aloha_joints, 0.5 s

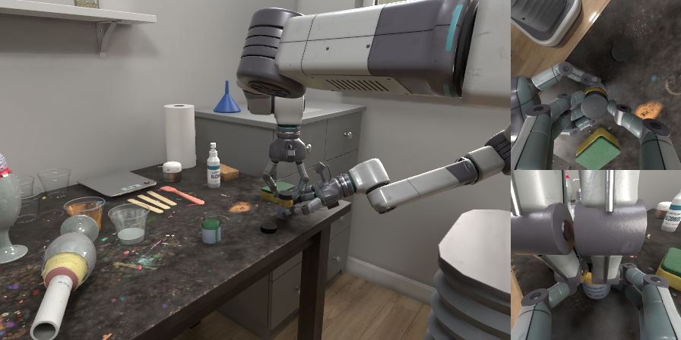R joints 29 47 -61 106 -7 -12 140, 593 -84 28, 67 64 -37, 69 -72 0, 33, tips 0 -25 145, 12 26 146, -12 25 146. L joints 100 0 -112 54 -76 73 91, 597 -80 71, 0 0 -100, 78 62 0, 29, tips 0 24 145, 12 -23 146, -12 -23 146. Torso joints 216. Camera 87 656 404, 61 -73 -29, -76 -64 2
[1.748, -0.006, -1.951, 0.951, -1.330, 1.270, 1.592, 0.23, 0.000, 0.024, 0.145, 0.012, -0.023, 0.146, -0.012, -0.023, 0.146, 0.503, 0.822, -1.063, 1.855, -0.128, -0.207, 2.450, 0.26, 0.000, -0.025, 0.145, 0.012, 0.026, 0.146, -0.012, 0.025, 0.146, 0.216]

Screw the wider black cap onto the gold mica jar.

[1.718, 0.000, -1.902, 0.941, -1.387, 1.293, 0.465, 0.12, 0.000, -0.006, 0.131, 0.012, 0.001, 0.137, -0.012, 0.000, 0.137, 0.779, 0.917, -1.340, 1.789, 0.026, 0.013, 2.413, 0.15, 0.000, 0.005, 0.131, 0.012, 0.001, 0.137, -0.012, 0.001, 0.137, 0.216]
